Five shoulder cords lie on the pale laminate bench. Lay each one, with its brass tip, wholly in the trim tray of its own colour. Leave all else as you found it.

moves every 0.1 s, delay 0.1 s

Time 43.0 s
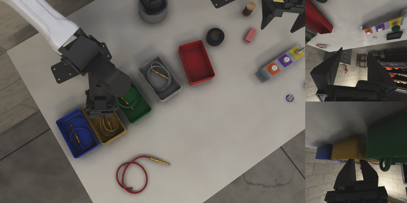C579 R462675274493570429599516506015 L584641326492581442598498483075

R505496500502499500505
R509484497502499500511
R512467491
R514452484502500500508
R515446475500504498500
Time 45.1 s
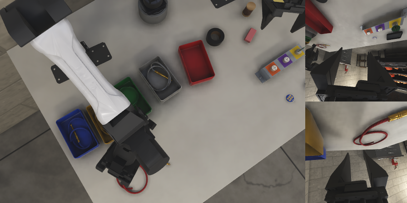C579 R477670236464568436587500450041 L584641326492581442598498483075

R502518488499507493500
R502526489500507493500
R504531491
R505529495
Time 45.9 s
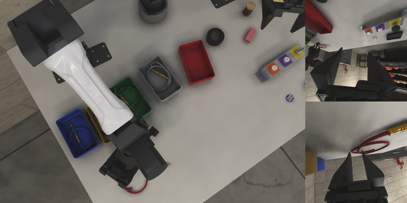C579 R477678233463569438583495445030 L584641326492581442598498483075

R503515500500501497470
hold
hold
hold
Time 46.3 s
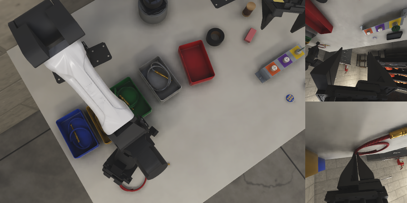C579 R477679233462569438583496445003 L584641326492581442598498483075

hold
hold
R510508499500500496500
R515500500500499497500
R523490501499497497500
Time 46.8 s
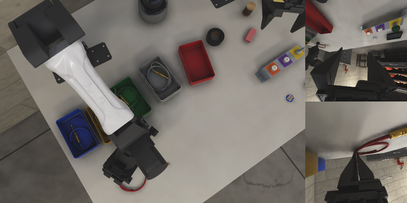C579 R477679233462568438583496445003 L584641326492581442598498483075

R531478501499496498500
R542462503499493499500
R548449504499492501500
R549442507499491503500
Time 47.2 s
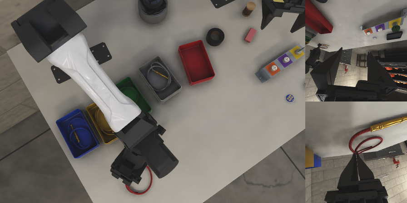C579 R486672233467568434586493450003 L584641326492581442598498483075

R546441509499491505500
R540443510500491508500
R533446509501490510500
R527447510501489511500
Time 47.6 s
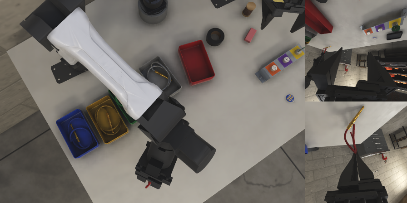C579 R504652233477566428591488460003 L584641326492581442598498483075

R521446512501486511500
R517450519500483511500
R515455526500481511500
R513463536500479510500
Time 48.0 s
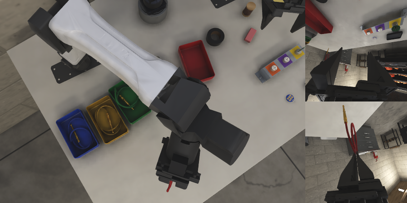C579 R514635236485563424595489472003 L584641326492581442598498483075

R512467547500478508500
R512470559499479504500
R513473569498480501500
R512483576498482501500
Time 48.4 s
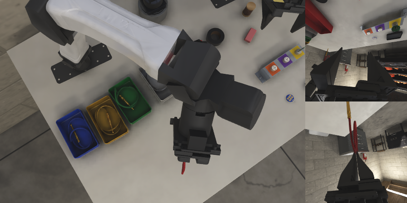C579 R520627248497562422600495492003 L584641326492581442598498483075

R512494577498483502500
R513500575498486502500
R514501573497487501500
R514497571497488499500
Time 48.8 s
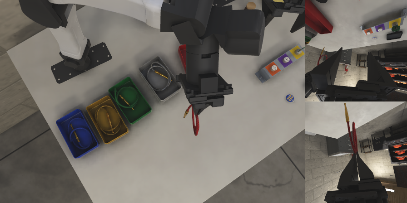C579 R527625272513562423599496513003 L584641326492581442598498483075

R514494570496489498500
R513494570496489497500
R514494568496490497500
R515494560496491497500
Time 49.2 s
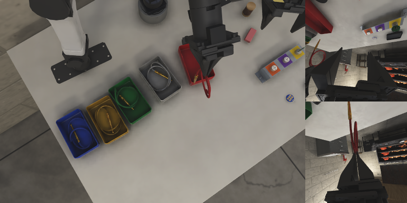C579 R533626296526561426595495530003 L584641326492581442598498483075

R515495550496493498500
R513498540497495499500
R509498531497496499500
R506498519
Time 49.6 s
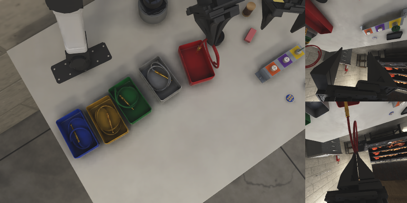C579 R539625314536560429591493541003 L584641326492581442598498483075

R503497509
hold
hold
hold
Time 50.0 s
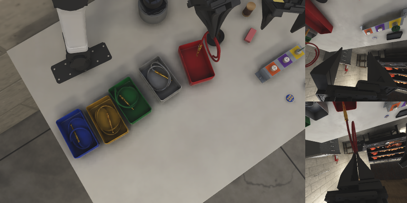C579 R539624317537559429591493542003 L584641326492581442598498483075

hold
hold
hold
hold
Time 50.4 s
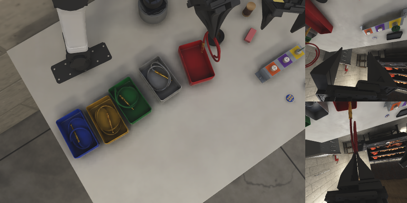C579 R539624317537559429591493541003 L584641326492581442598498483075

R502514498499501500500
R502530498500501501500
R503548497502501502500
R504559498504500501500
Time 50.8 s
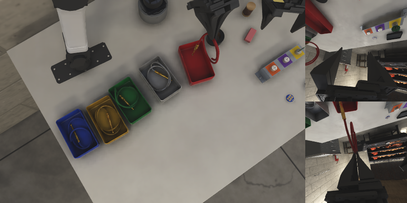C579 R538629316536560428591495541003 L584641326492581442598498483075

R507556502506500498500
R509552508507500496500
R509548513507499495500
R508547516507499495500
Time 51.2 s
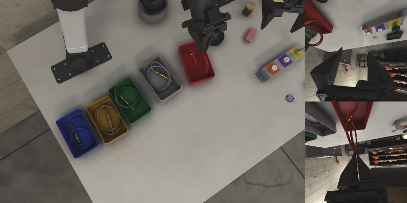C579 R537647316532563429591500540003 L584641326492581442598498483075

R505550514507500496500
R503553513507500496500
R501554511507500497500
R500554508506500498500
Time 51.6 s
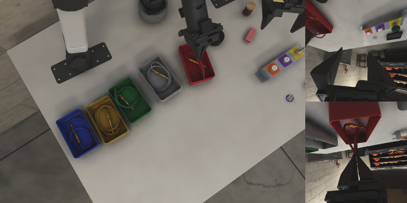C579 R536660318533565431591497541003 L584641326492581442598498483075

R500551505506500498500
R500545502506500498512
R502533502
R503522502
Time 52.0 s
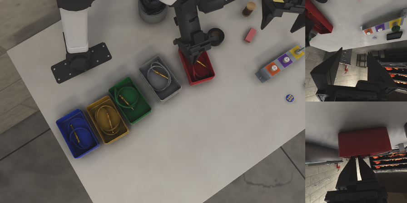C579 R534673318532567433591496540016 L584641326492581442598498483075

hold
hold
hold
hold
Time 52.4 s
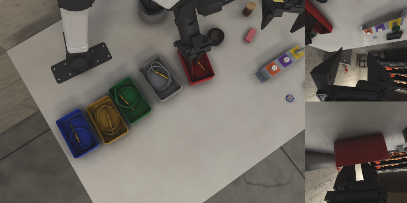C579 R535675319534568435591493540015 L584641326492581442598498483075

hold
hold
hold
R502498496501500502504
R505486492501500502511
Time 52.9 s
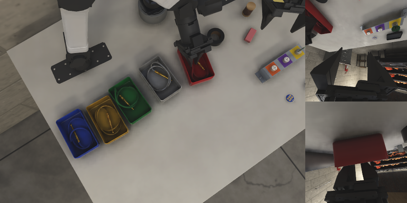C579 R536675319535568435591492540015 L584641326492581442598498483075

R507468487
R507450482
R497440477501500501500
R480438472501501501500
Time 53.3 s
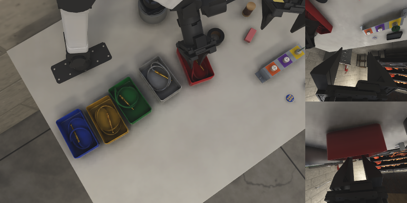C579 R537671316533568434592493539026 L584641326492581442598498483075

R458450469502503502500
R440468468502504504500
R427486469502505505500
R419501471503506508500
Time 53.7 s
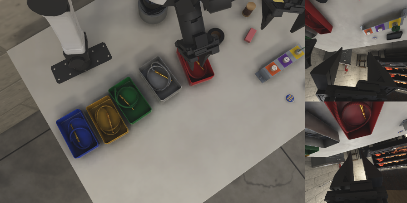C579 R532653307534567434593488535026 L584641326492581442598498483075

R419507474503506508500
R423507477503507506500
R425508480503506505500
R426509482503506504500
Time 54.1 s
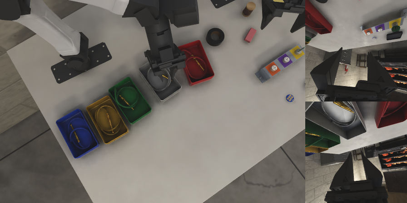C579 R510653298526569432596491527026 L584641326492581442598498483075

R426512484504506505500
R428514485504505505500
R432515488504504506500
R439516491504503506500
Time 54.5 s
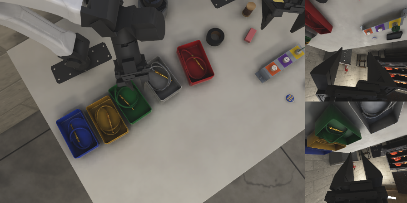C579 R489654291520570431598490518026 L584641326492581442598498483075

R456514496
hold
hold
hold
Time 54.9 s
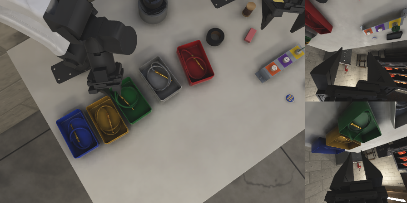C579 R475656288515571431599491512026 L584641326492581442598498483075

R496515504503497504500
R497524503503498504500
R498532503504499504500
R501533502503499503500
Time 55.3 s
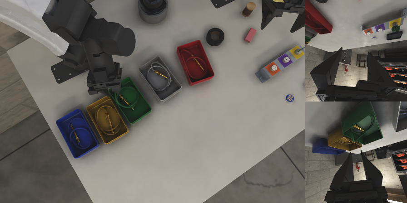C579 R474658288514572432599494514026 L584641326492581442598498483075

R504524501
R505515500
hold
hold
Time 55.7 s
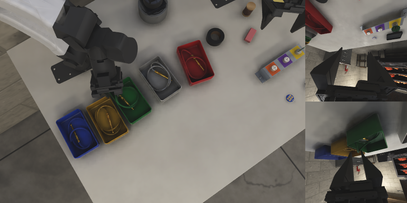C579 R473666289511574434599498514026 L584641326492581442598498483075

R504506500501499499494
R504508500
hold
hold
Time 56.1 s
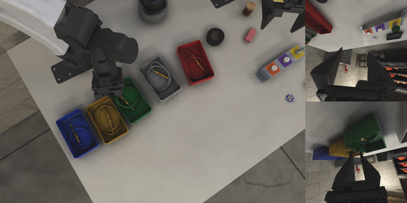C579 R474666288513573433599496514020 L584641326492581442598498483075

hold
R501505501501499500480
hold
hold
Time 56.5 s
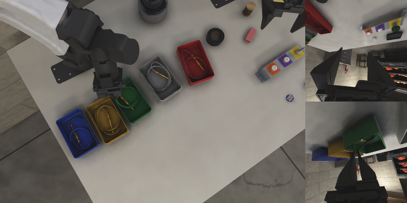C579 R475667288513573433599496515003 L584641326492581442598498483075

hold
R500503502
R503495505
R507485508
R510474510
R513463511
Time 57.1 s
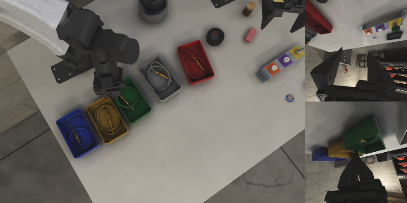C579 R475667289513574434599496516003 L584641326492581442598498483075

R515462511
R513468512499503501500
R513483514
R512497514
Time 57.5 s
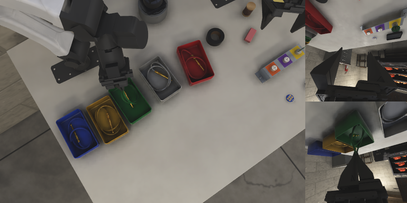C579 R482657293517575436598494519003 L584641326492581442598498483075

R507513509
R501525503
R495530493
R490536486
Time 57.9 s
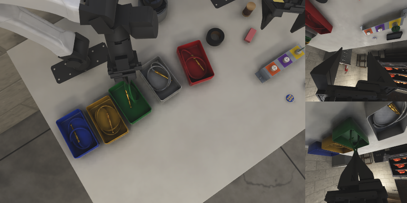C579 R485658297514576436598497518003 L584641326492581442598498483075

R490535481
R492530477
R498528478
R503527482500497496513
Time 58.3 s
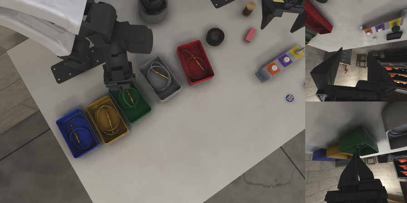C579 R479669293508575434599500512003 L584641326492581442598498483075

R508520488
R511512493
R511506497
hold
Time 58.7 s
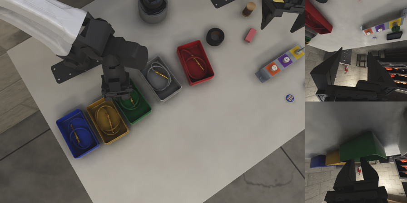C579 R478675288509574434599498512016 L584641326492581442598498483075

hold
hold
hold
hold
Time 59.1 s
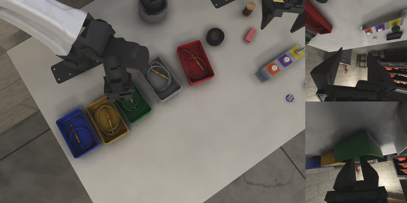C579 R480675287513573433599496514016 L584641326492581442598498483075

R499498500502499501503
R499489499502499501509
R500476498
R502461498501498500511
R505446501
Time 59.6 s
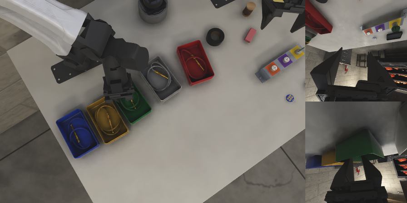C579 R479674287511574434599497514025 L584641326492581442598498483075

R503439507501499500511
R498439519
R493442529502500504508
R488451532
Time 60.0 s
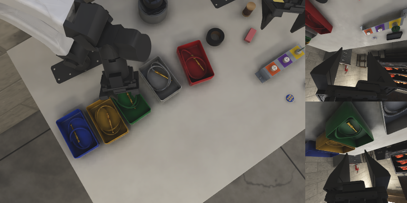C579 R485654288519573434598491517055 L584641326492581442598498483075

R482461528
R480475518
R481486508
hold
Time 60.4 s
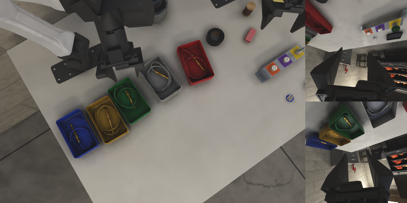C579 R485643297519575436598492520055 L584641326492581442598498483075

hold
hold
hold
hold
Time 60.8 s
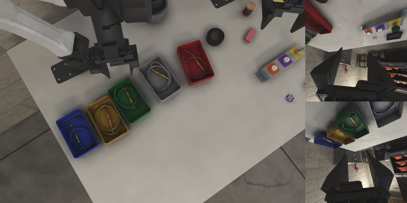C579 R481642298513576436599496516055 L584641326492581442598498483075

hold
hold
hold
hold
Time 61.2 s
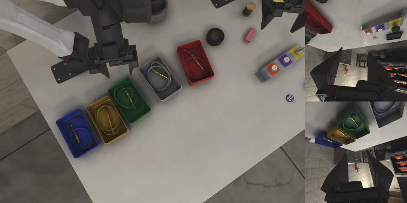C579 R481642298513576436599496516055 L584641326492581442598498483075

hold
hold
hold
hold
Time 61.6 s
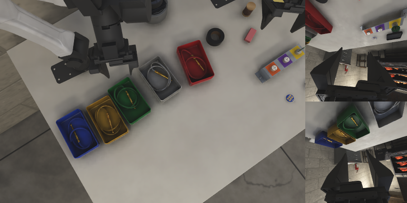C579 R481642298513576436599496516055 L584641326492581442598498483075

done
